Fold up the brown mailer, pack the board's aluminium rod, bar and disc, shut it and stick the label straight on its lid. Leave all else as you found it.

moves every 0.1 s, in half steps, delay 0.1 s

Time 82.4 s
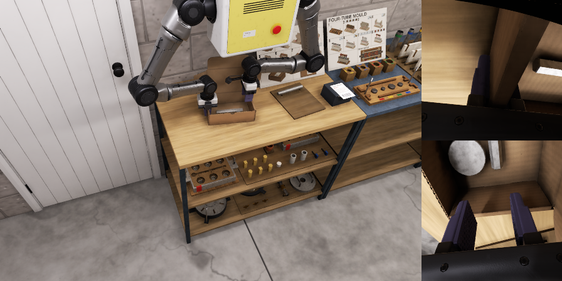C549 R553764549499600499481500598045e627725575 L500785542500600500599500514009e434714500

R625498515502488500500
R624500521502486500500
R623500528500486500500e601400547
R617504543500488500500
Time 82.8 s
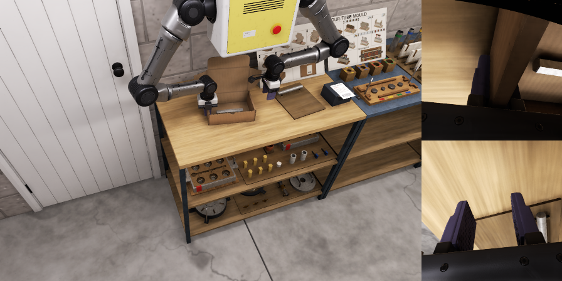C549 R581763553499600500471500596045e653709583 L501785541500600500599500514009e434714500

R609508558500490498500
R595512574500490498500
R583518590500490500500
R570522601500492500500
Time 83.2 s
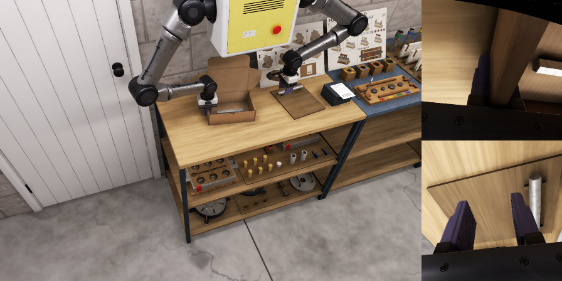C549 R603765566500600500464500593045e670686593 L501785542500600500599500514009e434714500

R560522601500494500500
R544520587500494500500
R531514566
R515508536
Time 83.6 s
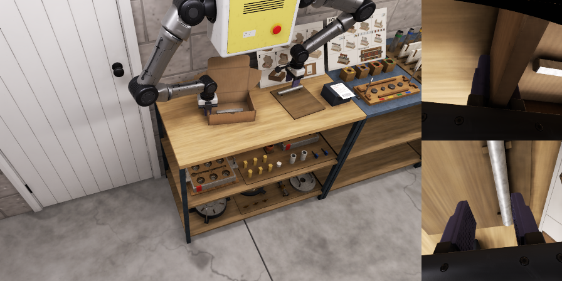C549 R614770586500600500459500591045e675671599 L501785542500600500599500514009e434714500

hold
hold
hold
R498524500
R498548500
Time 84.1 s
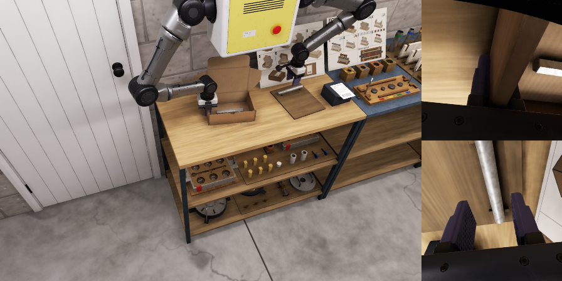C549 R616771589500600500459500591045e675669600 L501785542500600500599500514009e434714500

R498556498
R500550498
R500542500
R500534500
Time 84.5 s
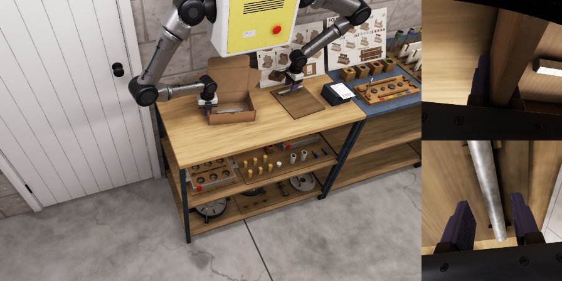C549 R615781589500600500459500591045e672677600 L501785542500600500599500514009e434714500

R500520500
hold
hold
R500500500500500500460
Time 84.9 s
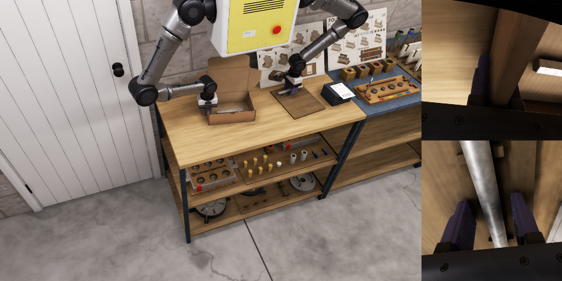C549 R615786589500600500459500591045e670680599 L500785542500600500599500514009e434714500

R500500500500500500460
R500500500500500500460
hold
R500500500500500500460
R500500500500500500467
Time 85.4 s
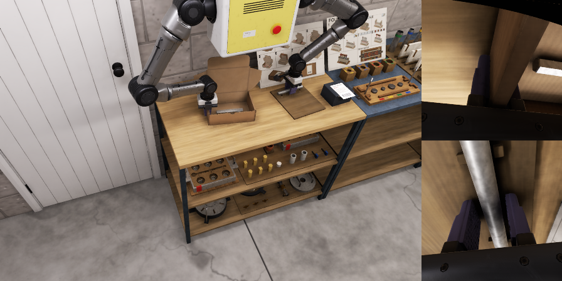C549 R615786589500600500459500591029e670680599 L501785542500600500599500514009e434714500

hold
hold
R500496500
R500472500
